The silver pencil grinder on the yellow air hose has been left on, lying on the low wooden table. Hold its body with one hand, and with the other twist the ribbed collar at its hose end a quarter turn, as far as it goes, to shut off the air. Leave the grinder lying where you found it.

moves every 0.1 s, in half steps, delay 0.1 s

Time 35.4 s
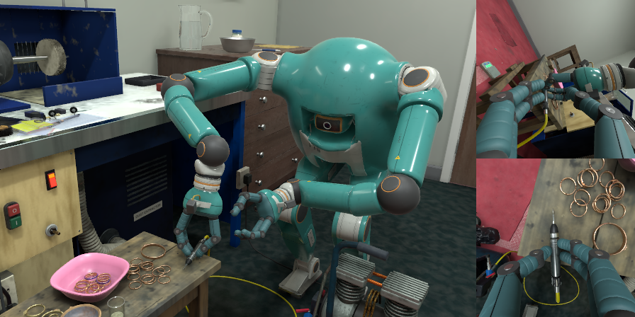C519 R479628457484596477404490526009t500486644i512511646m488513647e462553537 L507617473433502426468409526034t500526645i512475647m488475647e597595466

R484500500500466498500
R484500500500466500500
R486500498500468500500
R488502496500468500500
R486502496500470500500
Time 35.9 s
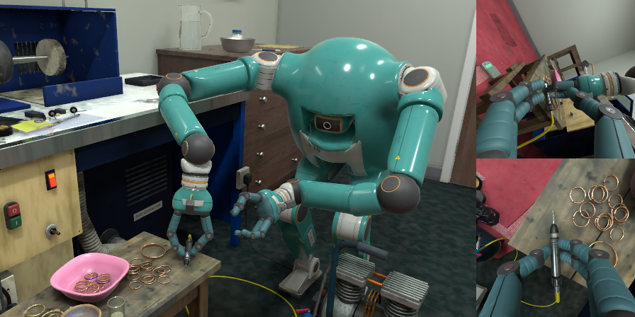C519 R475628457492596474401490495009t500486644i512511646m488513647e459553541 L507617473433503426468409526034t500526645i512475647m488475647e597595466

R488500498500472498500
R488502498500474498500
R490502496500478500500
R494502496500482500500
R496502498500490500500
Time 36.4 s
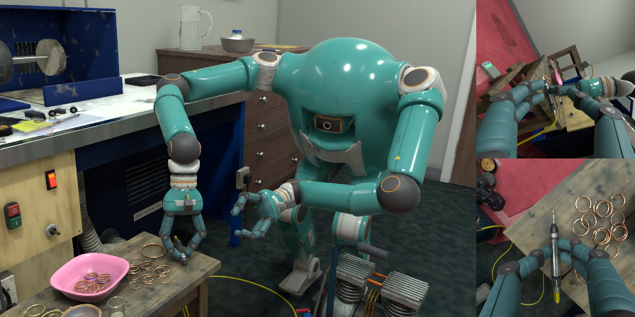C519 R472628456499596472405491470009t500486644i512511646m488513647e458554542 L507617473433503426468409526034t500526645i512475647m488475647e597595466

hold
hold
R500500500t500510496i500492497m500490496
Rt500504499i500497499m500496499
Rt500499500i500501500m500501500
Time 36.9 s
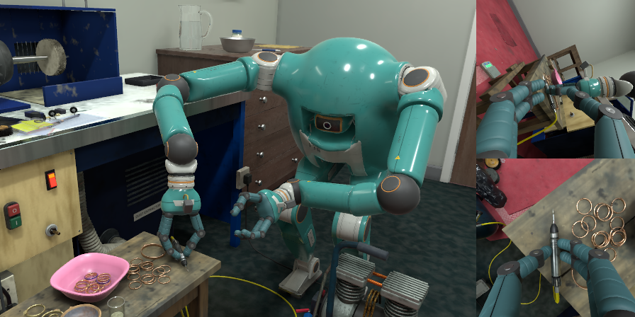C519 R472628456501596472407491466009t500486645i512511646m488513647e458554543 L507617473433503426468409526034t500526645i512475647m488475647e597595466

Rt500498500i500502500m500502500
Rt500497500i500503500m500503500
Rt500496500i500504500m500504500
Rt500493500i500508500m500507500
Rt500496500i500508500
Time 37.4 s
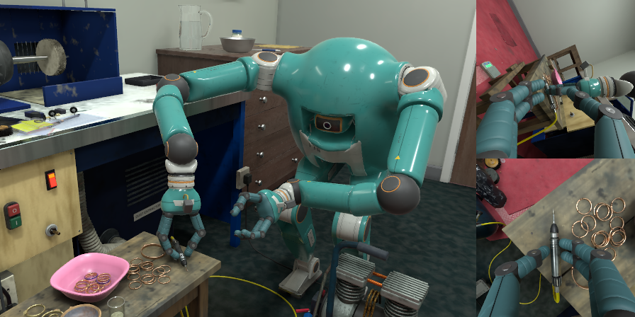C519 R472628456501596472407491466015t500482645i512513646m488516647e458554543 L507617473433503426468409526034t500526645i512475647m488475647e597595466

hold
hold
hold
R500496500
R500488500t500499501
